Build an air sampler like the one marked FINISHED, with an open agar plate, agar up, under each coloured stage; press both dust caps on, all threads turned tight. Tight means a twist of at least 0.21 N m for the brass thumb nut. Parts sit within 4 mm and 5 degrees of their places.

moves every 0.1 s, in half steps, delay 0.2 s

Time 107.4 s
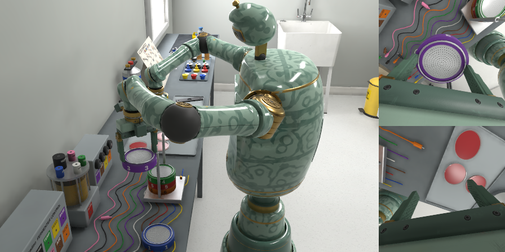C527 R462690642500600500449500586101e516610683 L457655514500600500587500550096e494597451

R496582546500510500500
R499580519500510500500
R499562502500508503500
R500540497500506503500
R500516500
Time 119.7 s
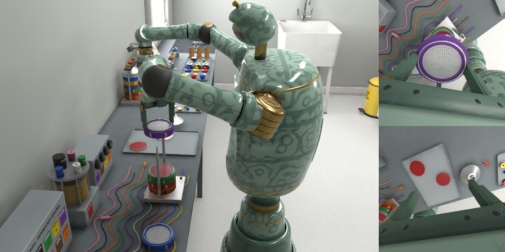C527 R447657688500600500523500597105e519599684 L469655569500600500586500551096e478588497

L501498498
hold
hold
L503508500
L504518501
L504534501500502500500
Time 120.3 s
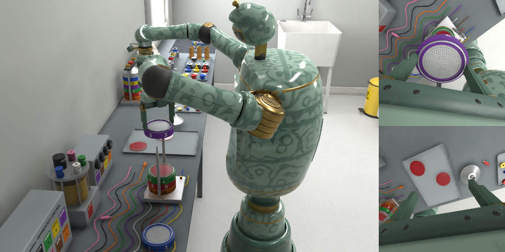C527 R447657687500600500523500597105e519599684 L469655568500600500586500551096e478588497

L504546501
L504566498
L503580500
L503590500
L503590500
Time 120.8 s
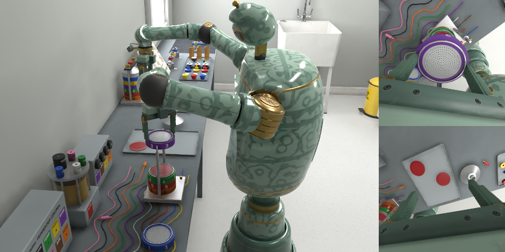C527 R447657687500600500523500597105e519599684 L470668568500600500587500550096e476595498

L504584498
L502570497
L501548498
L500528500
L502510501
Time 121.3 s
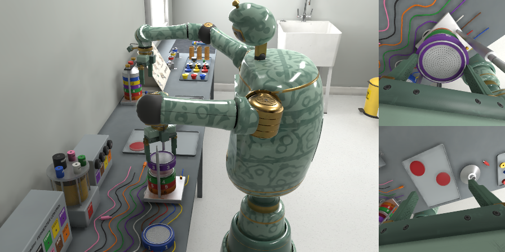C527 R447657687500600500523500597105e519599684 L470691568500600500586500550096e473610500

hold
hold
L501498498
hold
L500506500
L497512500
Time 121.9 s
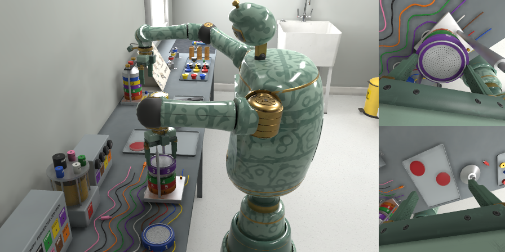C527 R447657687500600500523500597105e519599684 L470693568500600500586500550096e473613501

L497516500
L500516500
L503514500
L503512500
hold
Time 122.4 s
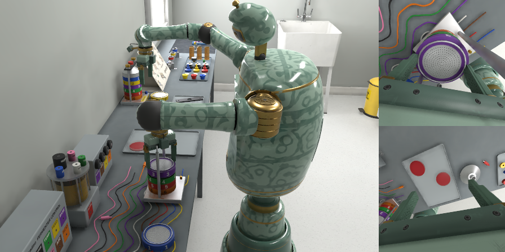C527 R447657687500600500523500597105e519599684 L470697569500600500586500550096e473615501

hold
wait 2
L501498498500500500510
L501498498500500500508
hold
hold
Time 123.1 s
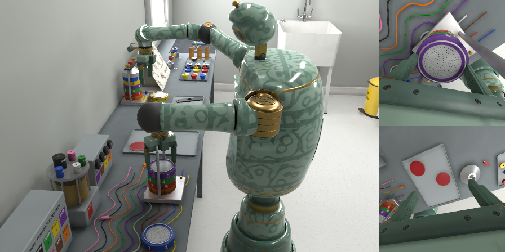C527 R447657687500600500523500597105e519599684 L470699569500600500586500550101e473616501

L500498500
L500488500
L500474500
L500450500
L500428500
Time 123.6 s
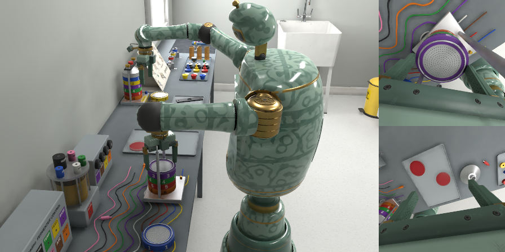C527 R447657687500600500523500597105e519599684 L470698568500600500586500550104e473616501

L500408500
L500400500
L498398499
L495402496498500499496
L480420483498496499500
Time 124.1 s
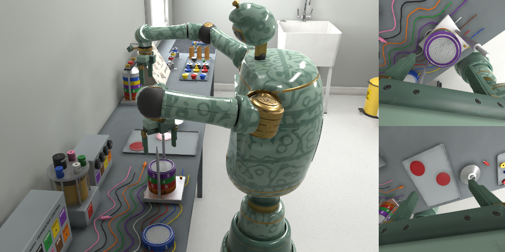C527 R447657687500600500523500597105e519599684 L469678569500600500586500550104e474602499

L463444466500490500500
L445468447500486500500
L431484435498484499500
L428490430498484499500
L428490430500484500500
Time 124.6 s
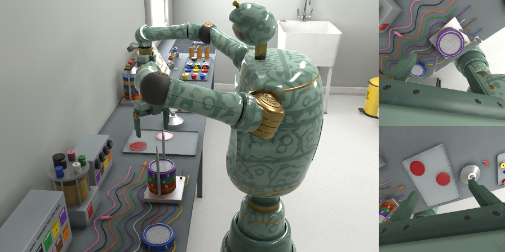C527 R447657688500600500523500597105e519599684 L462659562500600500583500555100e477592492

L426490428499484502500
L425492430499484502500
L433492436499484502500
L441492445500486500500
L458494459500490500500
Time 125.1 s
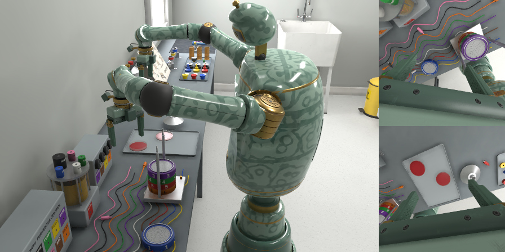C527 R447657687500600500523500597105e520599684 L442657543500600500574500567100e479594481

L475496477499494502500
L488498489
hold
hold
hold
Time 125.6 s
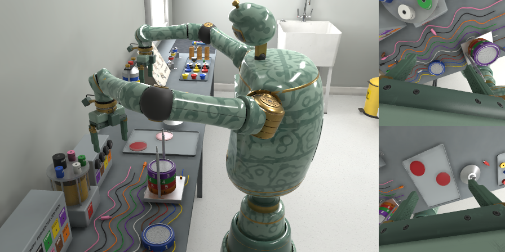C527 R447657687500600500523500597105e520599684 L432656533500600500569500573100e479596478

B500498500
B501494500
B501488500
R500500503 B502481500
B502474500
B503468500
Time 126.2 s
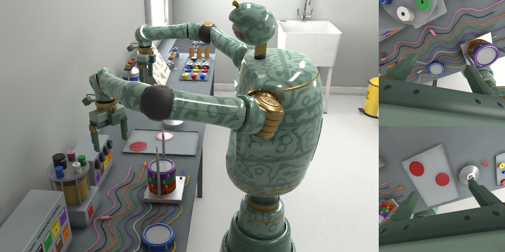C527 R447656690500600500523500597105e519599686 L432656535500600500569500573100e479596481

B503462500
B504457499
B504453499
B505449500
B505445500
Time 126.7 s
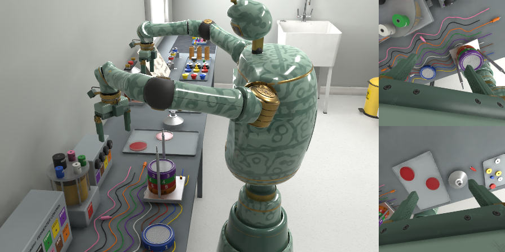C527 R447656708500600500523500597105e520599704 L432656553500600500569500573100e479596499

L502498501 B505442500
B505441500
B506439500
B506438499
B506438499
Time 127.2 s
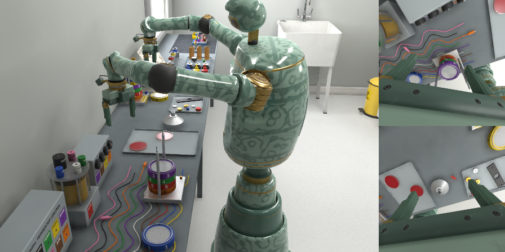C527 R448657738500600500523500597105e520599734 L433656584500600500569500573100e480596529

B506439500
B505441500
B505443500
B505445500
B505449500
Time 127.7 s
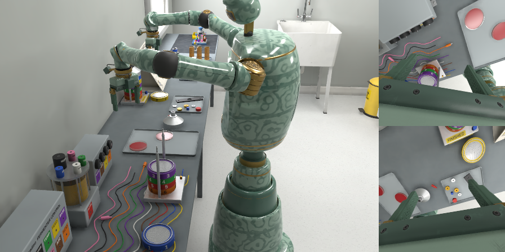C527 R448657771500600500523500597105e521599767 L433656617500600500569500573100e480596562

B504454499
B504459499
B503464500
B503470500
B502476500
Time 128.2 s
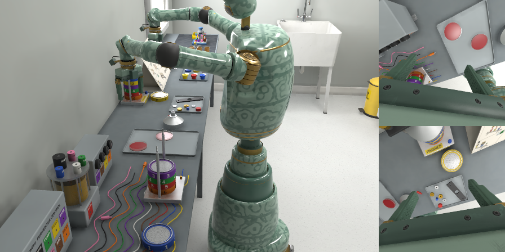C527 R449657798500600500523500597105e522599794 L433656643500600500569500572100e480596588

B502482500
B501489500
hold
hold
hold
